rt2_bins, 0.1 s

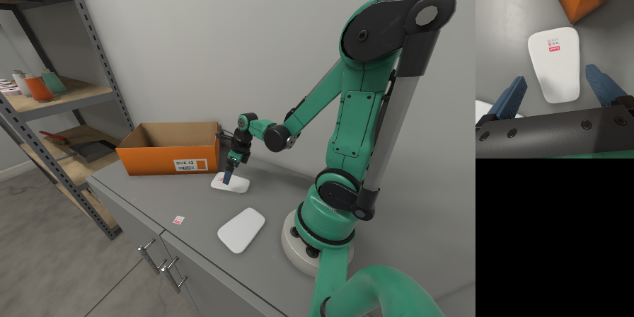R 271 -67 57, 26 6 -96, 22 -98 0, 76. Camera 45 265 402, 42 -69 -59, -85 -52 0

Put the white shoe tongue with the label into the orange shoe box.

0 128 127 125 128 128 128 0
